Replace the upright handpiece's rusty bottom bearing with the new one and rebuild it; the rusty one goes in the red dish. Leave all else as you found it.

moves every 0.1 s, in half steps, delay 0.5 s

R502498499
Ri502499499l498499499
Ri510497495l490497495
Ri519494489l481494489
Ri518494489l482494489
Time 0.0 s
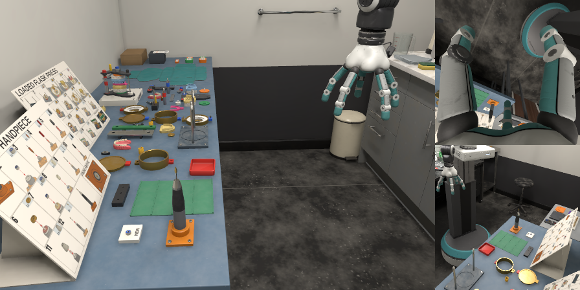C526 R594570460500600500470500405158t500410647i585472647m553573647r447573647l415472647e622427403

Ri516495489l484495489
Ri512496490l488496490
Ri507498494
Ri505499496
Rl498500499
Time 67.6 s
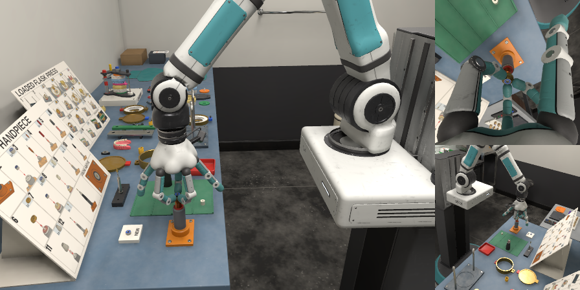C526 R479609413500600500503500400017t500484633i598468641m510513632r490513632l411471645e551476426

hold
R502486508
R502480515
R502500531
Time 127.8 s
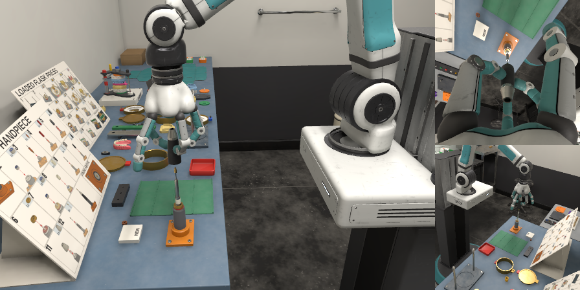C526 R479578413500600500591500459020t500482632i589471645m511514633r490514632l411472645e569471429

R501588502
R503566501
R502542503
R504530502
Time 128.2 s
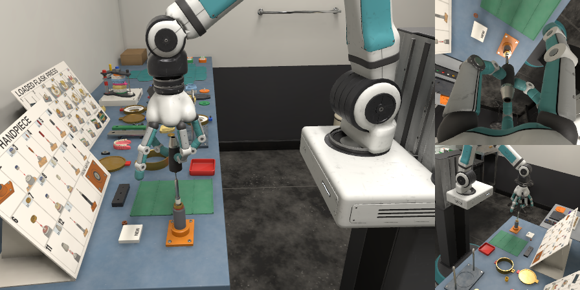C526 R479585413500600501591500459020t500482632i589471645m511514633r490514632l411472645e567471429

R504528502
R501522502
R501512502
R501506502
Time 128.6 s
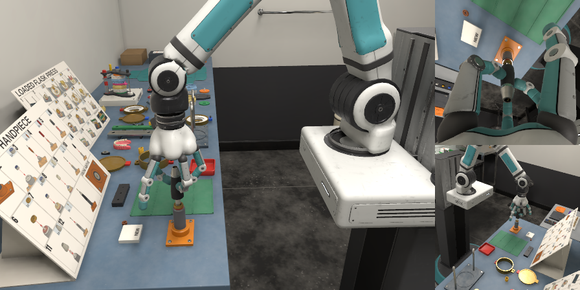C526 R479602413500600501591500459020t500482632i589471645m511514633r490514632l411472645e557474427

R504506502
hold
hold
R502502503500544500500
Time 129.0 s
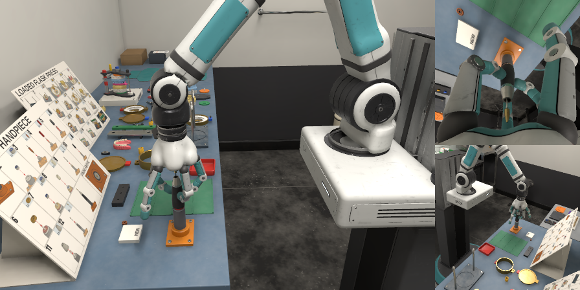C526 R479608413500600501591500459020t500482632i589471645m511514633r490514632l411472645e553475426

R501502502500588500500
R501502502500606500500
R502502503500606500500
R502502503500608500500
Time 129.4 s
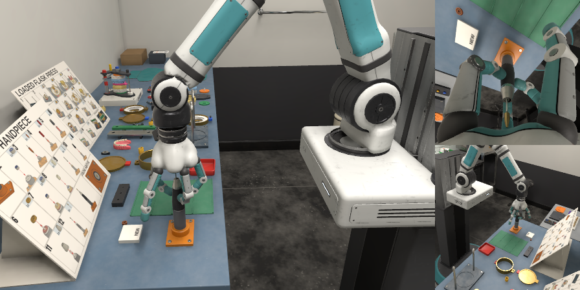C526 R479609413500600501591500459020t500482632i589471645m511514633r490514632l411472645e552476426

R502502503500608500500
R502502503500608500500
R502502503500608500500
R502502503500608500500
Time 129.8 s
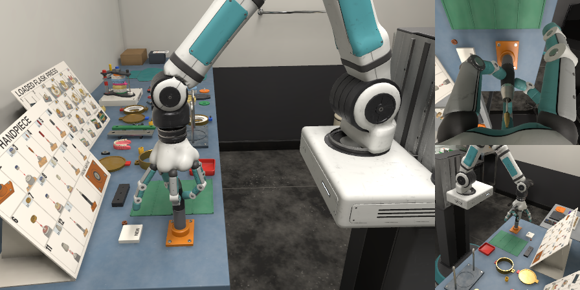C526 R479609413500600501553501415020t500482632i589471645m511514633r490514632l411472645e552476426

R502502503500608500500
R502502503500608500500
R502502503500608500500
R502502503500608500500
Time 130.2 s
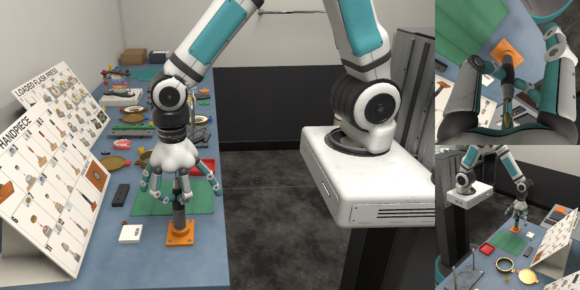C526 R479609413500600500478500403020t500482632i589471645m511514633r490514632l411472645e551476426

R502502503500608500500
R502502503500608500500
R502502503500608500500
R502502503500608500500
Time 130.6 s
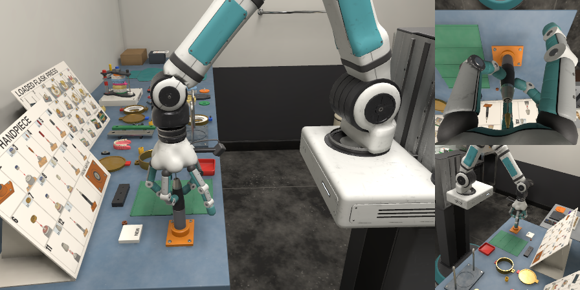C526 R479609414500600500415500447020t500482632i589471645m511514633r490514632l411472645e551476426

R502502503498608501500r505489491l500499500
R502502503498608501500
R502502503500608500500
R502502503500608500500
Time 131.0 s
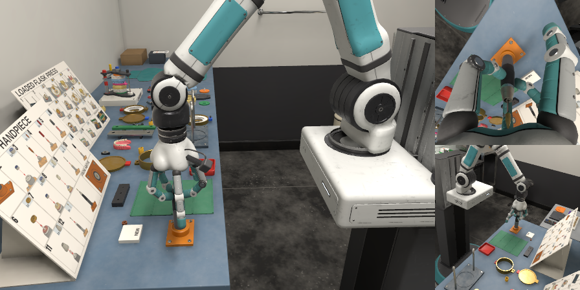C526 R479609414500600500405500532020t500482632i589471645m511514633r490514632l411472645e551476426

R502502503500608500500
R502502503500608500500
R501502502500608500500
R501502502500608500500
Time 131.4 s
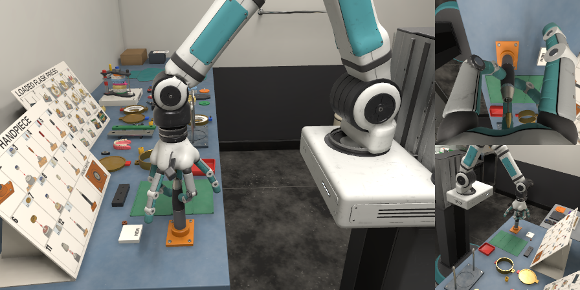C526 R479609414499600499447501585020t500482632i589471645m511514633r490514632l411471645e552476427

R501502502500606500500
R501502502500606500500
R501502502500600500500
R501502502500566500500
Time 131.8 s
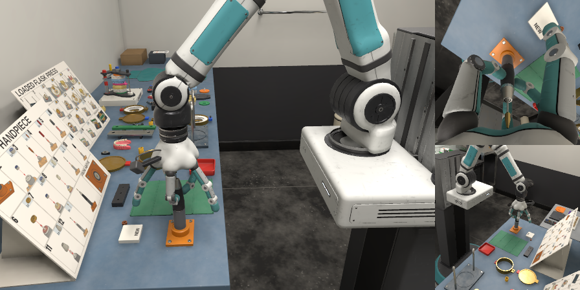C526 R479609414499600500522501598020t500482632i589471645m511514633r490514632l411471645e552476426

hold
hold
hold
R501498502
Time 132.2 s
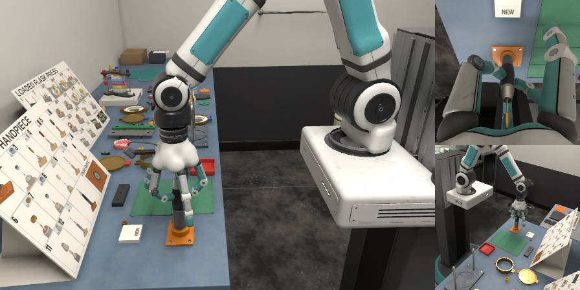C526 R479609414499600500588501547020t500482632i589471645m511514633r490514632l411471645e552476426

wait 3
R501500502500498500500t500508495m496493495r504493495
R501502502499490498500t500501499m499499499r501499499
R501502502499454498500t500499500m501500500r500501500
R501502502500416500500m501501500
R501500502500398500500t500499500r499501500
R502498503500394500500t500498500m501501500r499501500
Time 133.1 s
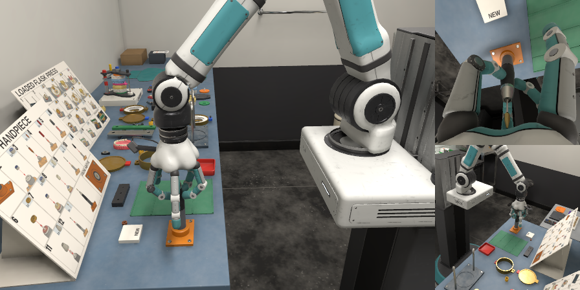C526 R479609413499600500593501537020t500482632i589471645m511514633r490514632l411471645e552476426

R502498503500394500500t500496500m502503500r498503500
R502498503500394500500t500496500m502503500
R501498502500394500500t500498500i506498497r499502500l494498497
R501498502499394498500i513496492l486496492
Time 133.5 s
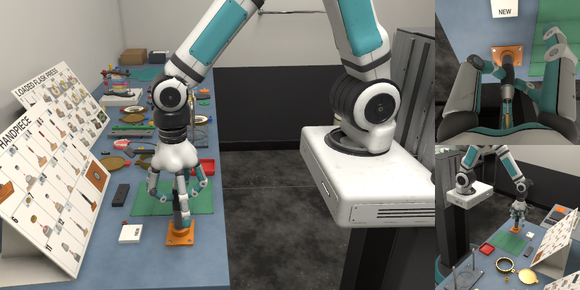C526 R479609413500600500576500565022t500481632i589471645m511515633r489515632l411471645e551476426

R503498501499394498500i516495490l484495490
R504498502500396500500i513496491l485495490
R502498503498396501500i511496492l489496492
R501498502498394501500i508497493l493498494
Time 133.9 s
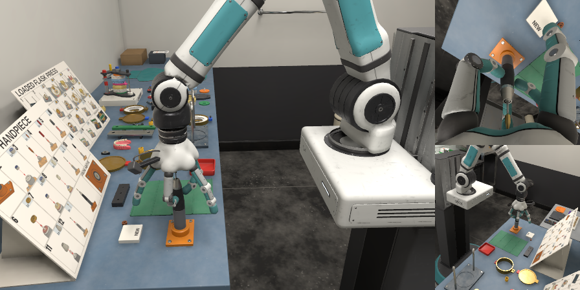C526 R479609414500600500509500600028t500478632i589471645m513517633r487517632l411471645e552476426

R501498502500394500500i506498495l496499496
R503498501500394500500l497499497
R504498502500394500500
R502498503500394500500
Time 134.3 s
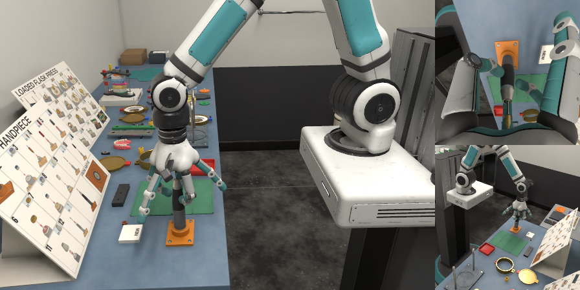C526 R479609414500600500429500571030t500477632i605466636m514519633r487518632l393465634e552476426

R501498502500396500500
R501498502500396500500l497499497
R503498501500394500500
R504498502500394500500
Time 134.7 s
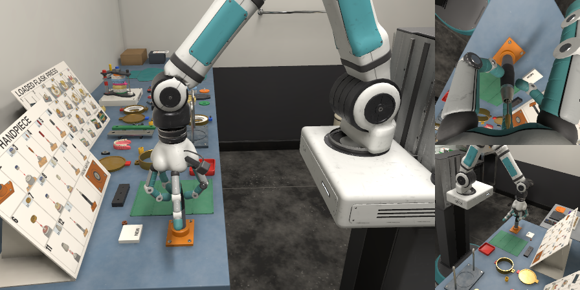C526 R479609413500600500400500510030t500477632i612463630m514519633r487518632l391465632e552476426

R502498503500394500500
R502498503500394500500
R501498502500394500500
R503498501500396500500
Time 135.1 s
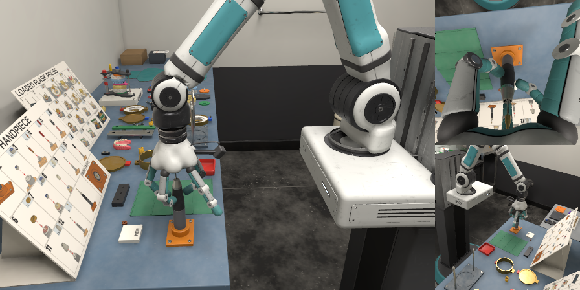C526 R479609414500600500422500437030t500477632i613463629m514519633r487518632l389464631e552476426

R503498501500396500500
R502498503500394500500
R502498503500394500500
R501498502500394500500
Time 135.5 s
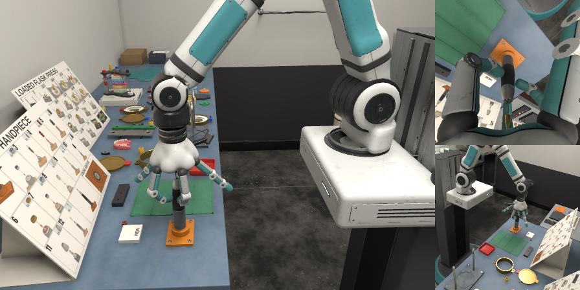C526 R479609414500600500489500401030t500477632i613463629m514519633r487518632l388464630e552476426

R503498501498394501500
R504498502498402501500
R502498503500438500500
hold
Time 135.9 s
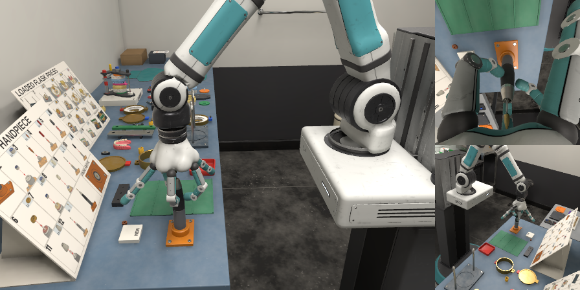C526 R479609414500600500562500421030t500477632i613463629m514519633r487518632l388464630e552476426

hold
hold
R504498502500502500500t500503500m497497499r502497500l499500499
R504498502500512500500t500505500m497495499r503496500
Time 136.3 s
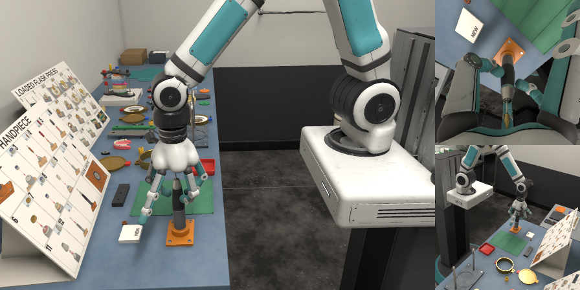C526 R479609414500600500600500492030t500477632i613463629m514519633r487518632l388464630e552476426

R501498502500546500500
R501498502498584501500t500504500m497496500r503496500
R501498502498602501500m499500500r500500499
R501498502500606500500t500504497i499500501m496497497r502496497l499500499
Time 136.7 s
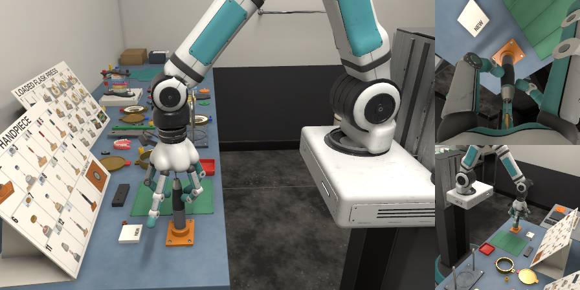C526 R479609414500600500600500495030t500477632i613463629m514519633r487518632l388464630e552476426

R501500502500606500500t500508493i496501503m494493493r505492493l502500501
R503500501500606500500t500512490i494502505m491490490r508489491l505501504
R501498502500606500500i494502505r507490492l506502505
R501498502500604500500i494502505m491490491r508490492l505502504
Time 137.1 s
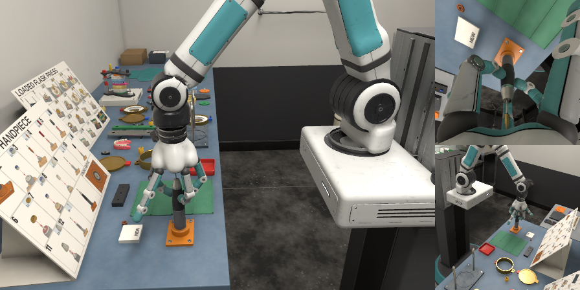C526 R479609414500600500589500455021t500482633i613463629m512514633r489515633l389464631e552476426

R501498502500604500500i494502505l503501502
R501498502500606500500i494502505l502501501
R501498502500606500500i494502504
R501498502500606500500i494502504
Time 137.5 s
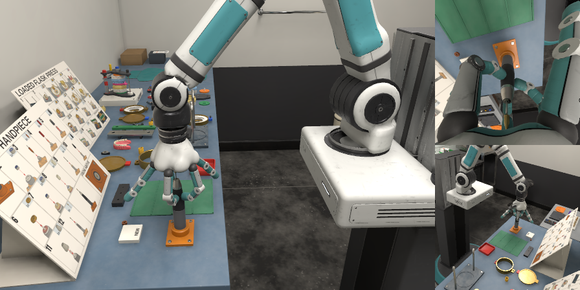C526 R479609414500600500532500405020t500482632i608465633m511514632r489514632l395466636e552476426

R501498502500606500500
R501498502500606500500i496501502
R502498503500606500500
R502498503500606500500i497501502
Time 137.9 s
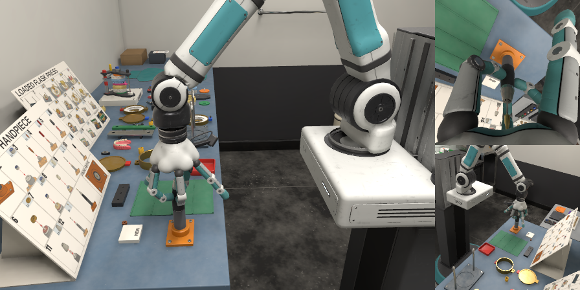C526 R479609413500600500456500410020t500482632i602467638m511514633r489514632l403468642e552476426

R502498503500606500500i496501502l496498497
R502498503500606500500
R502498503500606500500i498501501
R502498503501604502500i498501501l496499497
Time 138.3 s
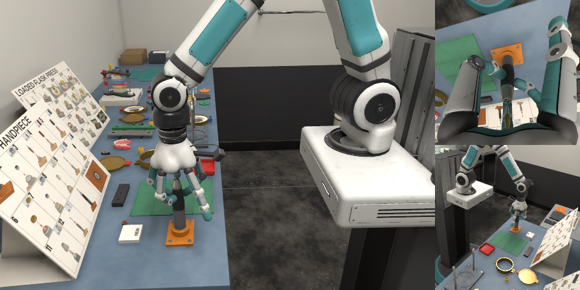C526 R479609413500600500406500467020t500482632i596469642m511514633r489514632l405469643e551476426

R502498503501604502500
R502498503500606500500
R502498503498606501500
R502498503500606500500
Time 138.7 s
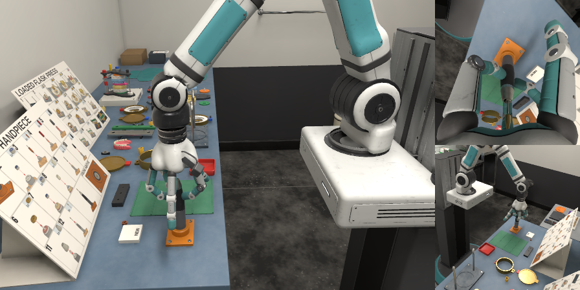C526 R479609413500600500410500543020t500482632i592470644m511514633r489514632l405469643e551476426

R502498503500606500500
R501498502500606500500
R504498502501606502500
R504498502501606502500
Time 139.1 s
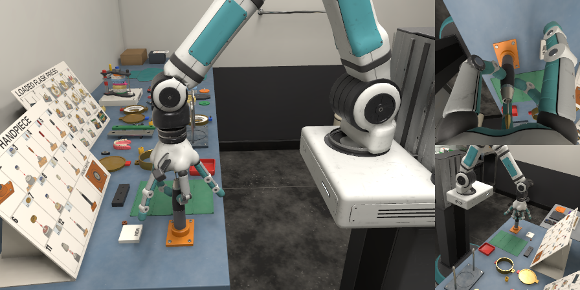C526 R479609413500600500474500597020t500482632i591470645m511514633r489514633l405469643e551476426

R501498502500606500500
R501498502500598500500
R501498502500562500500
hold
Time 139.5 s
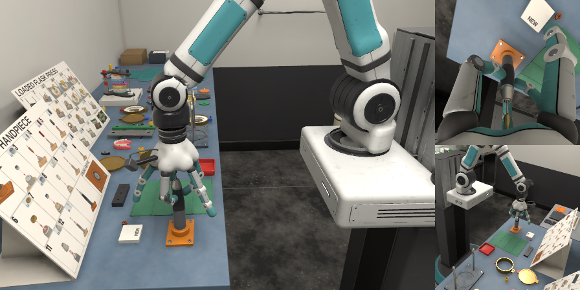C526 R479609414500600500541500591020t500482632i591470645m511514633r489514633l405469643e551476426

R502498503500504500500
hold
Ri499500500m490490490r509491492
Rt500509493m492492493r507493494l496499497
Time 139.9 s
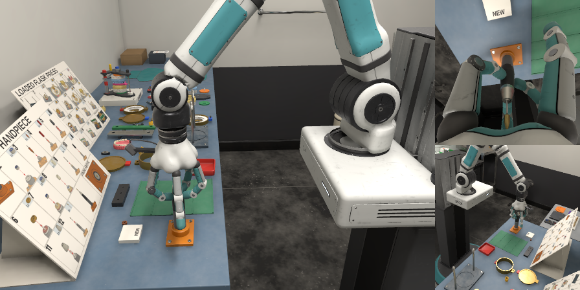C526 R479609414500600500591500541020t500482632i591470645m511514633r489514633l405469643e551476426

R503498501500498500500t500503498m497497498r502497498l499500499
R503498501500488500500t500499500i501500500m501500500r500501500l499500500
R501498502500454500500m501501500
R501500502498416501500t500499500r499501500
R502500503498398501500t500499500m501501500r499501500
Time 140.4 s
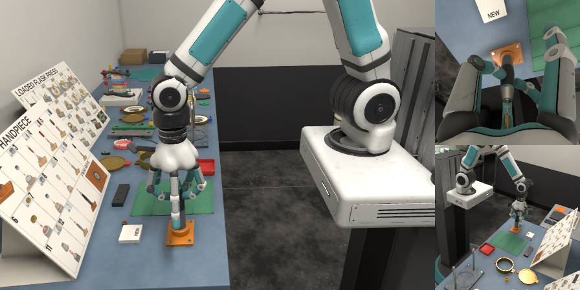C526 R479609414500600500593500537020t500482632i590471645m511514633r489514633l405469643e551476426

R502498503500396500500t500496500i504499498m502503500r499503500l496499498
R502498503500394500500t500496499m502503499r499503499l497499498
R503498501500394500500t500497500i505498497l497499498
R503498501500394500500i511496493m500501500r499501500l494498496
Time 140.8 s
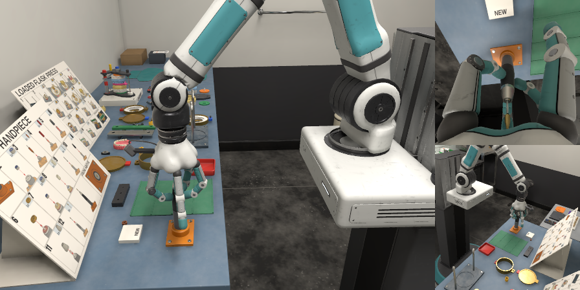C526 R479609413500600500582500557022t500481632i591470645m512515633r488515633l406470644e551476426

R503498501500394500500i512496492l488496491
R502498503500394500500i512496492l490496492
R502498503500394500500i509497493l494498495
R502498503499396498500i506498494l496499497
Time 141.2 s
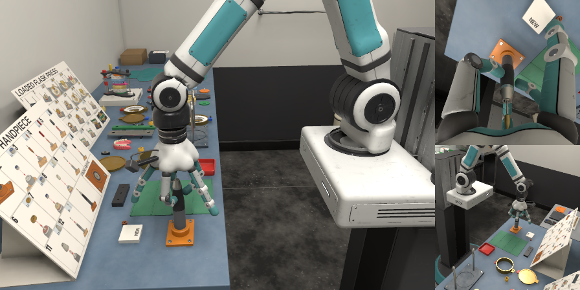C526 R479609414500600500518500598029t500478632i594470643m514518633r487518633l403469642e551476426

R501498502499396498500l495498496
R501498502500394500500i504499496l495498496
R503498501498394501500i504499496l496499497
R504498502498394501500i504499496l496499496
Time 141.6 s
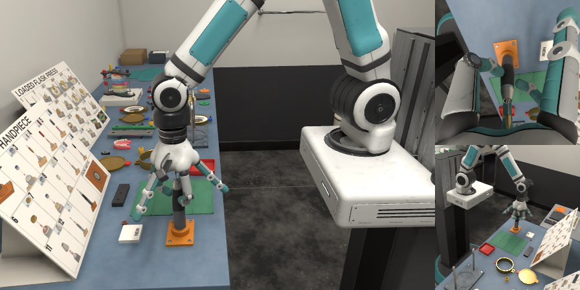C526 R479609414500600500436499577030t500477633i608465634m513518633r486518633l395466636e552476426

R502498503500394500500l496499496
R501498502500394500500
R501500502500396500500
R502498503500396500500
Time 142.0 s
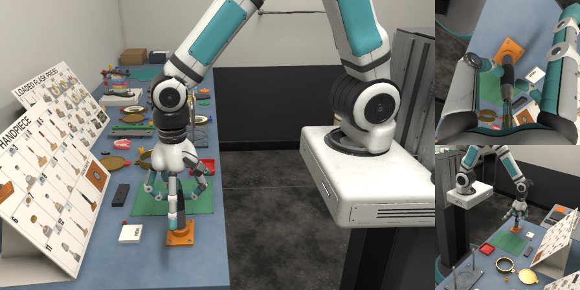C526 R479609413500600500402500519030t500477633i608465634m513518633r486518633l392465633e551476426

R504498502500394500500
R503498501500394500500i504499497
R503498501500394500500
R501498502500394500500
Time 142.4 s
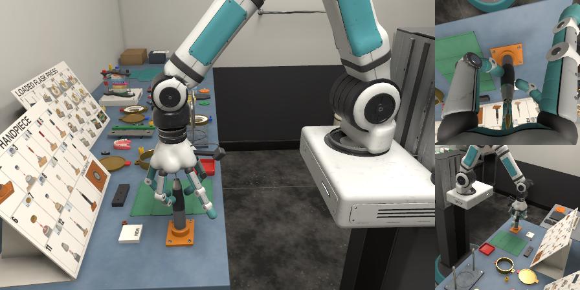C526 R479609413500600500417500445030t500477633i608465634m513518633r486518633l388464630e551476426

R501498502500394500500i503499497
R502498503500396500500
R502498503498396501500
R504498502498394501500
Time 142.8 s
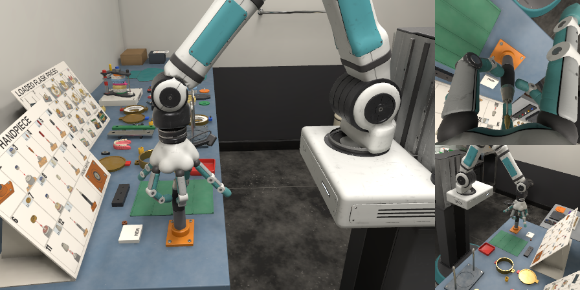C526 R479609413500600500479500402030t500477633i609465633m513518633r486518633l387464629e551476426

R503498501500394500500
R501498502500394500500
R501498502500402500500
R502498503500438500500
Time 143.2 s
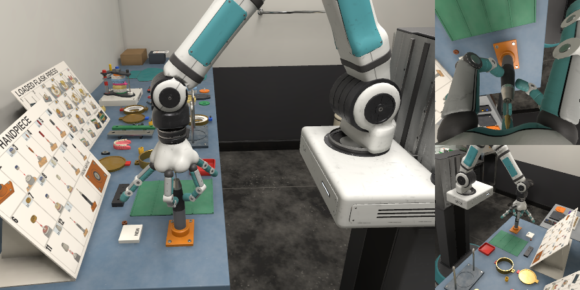C526 R479609414500600500554500416030t500477633i612464630m513518633r486518633l387464629e551476426

hold
hold
R503498501498500501500
hold
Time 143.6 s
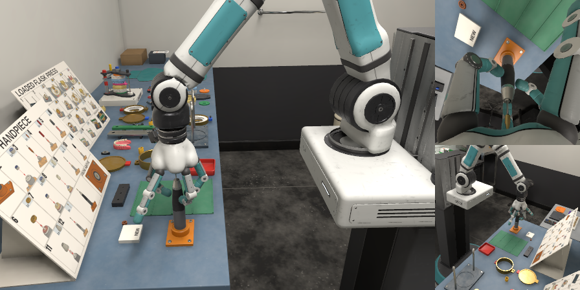C526 R479609414500600500597500478030t500477633i613464629m513518633r486518633l387464629e551476426

hold
R502498503500502500500t500502500m499499500r501499500
R502498503500512500500t500505500m497496500r503496500
R501498502500548500500t500505500
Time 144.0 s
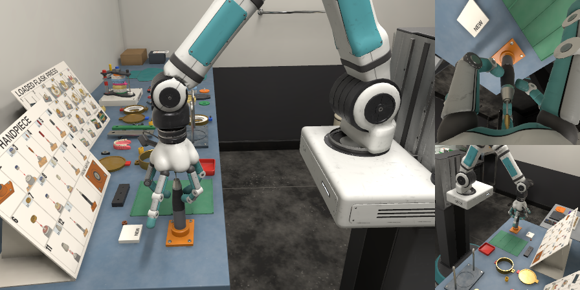C526 R479609414500600500600500496030t500477633i613464629m513518633r486518633l387464629e551476426

R503500501500584500500t500505500m497496500r503496500
R503500501500602500500t500505500m497496500r503496500
R502498503500604500500t500500499m499499499r501499499
R502498503500606500500t500505496i497501502m496496496r503496496l503501502
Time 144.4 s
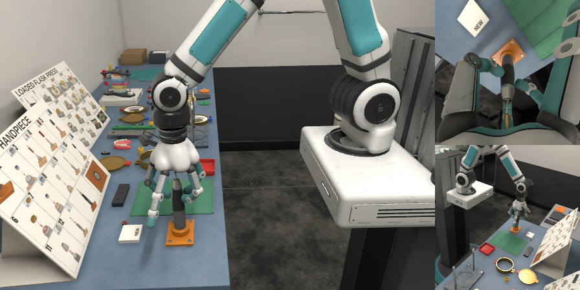C526 R479609414500600500600500495029t500478633i613464629m513518633r487518633l387464629e552476426

R501500502500606500500t500510492i494502505m493492492r506492492l506502505
R501500502500606500500t500513490i494502505m491490490r507489490l506502505
R501498502500606500500i494502505r507490491l506502505
R501498502500606500500i494502505l506502505
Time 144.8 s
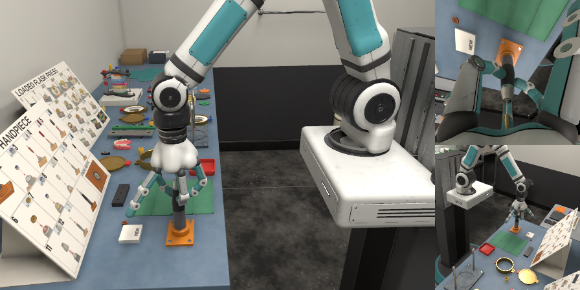C526 R479609413500600500579500439020t500482634i613464629m511514634r489515634l387464629e551476426

R501498502500604500500i494502505l506502504
R501498502500604500500i494502504l506502504
R501498502500606500500i493502504l507502504
R501498502500606500500i493502504l507502504
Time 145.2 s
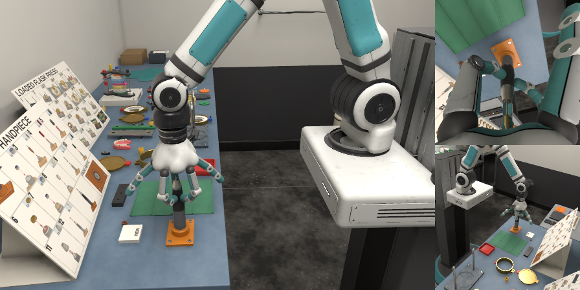C526 R479609414500600500513500401020t500483632i607465634m511514633r489515633l393465633e551476426

R501498502500606500500i493502504
R502498503501606502500i493502504l505501503
R502498503501606502500
R502498503500606500500i496501502l504501502
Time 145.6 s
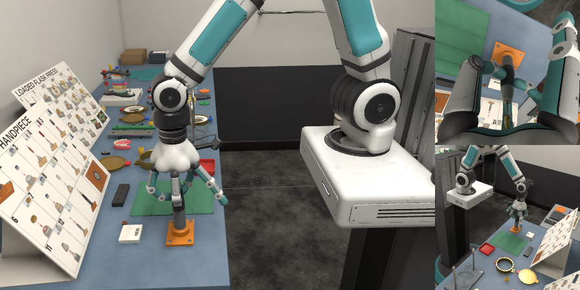C526 R479609413500600500440500420020t500483632i600468639m511514633r489515633l399468638e551476426

R500498504498606501500l504502502
R502498503500606500500
R502498503500606500500
R502498503500606500500
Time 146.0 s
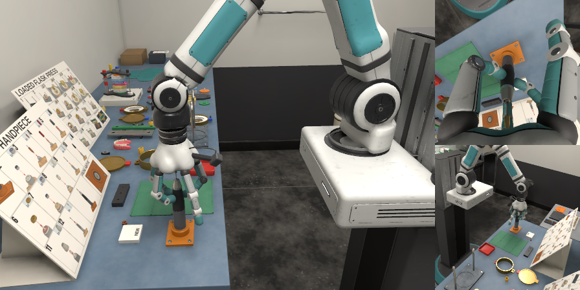C526 R479609413500600500401500486020t500483632i592470644m511514633r489515633l406469642e551476426

R502498503501606502500
R502498503501604502500
R502498503500604500500
R502498503500606500500
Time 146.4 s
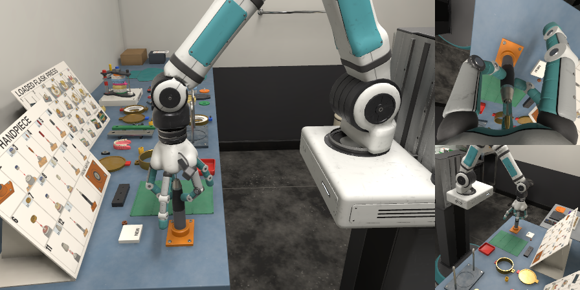C526 R479609413500600500419500559020t500483632i590471645m511514633r489515633l410471644e551476426

R502498503500606500500
R504498502500606500500
R504498502500606500500
R504498502500606500500
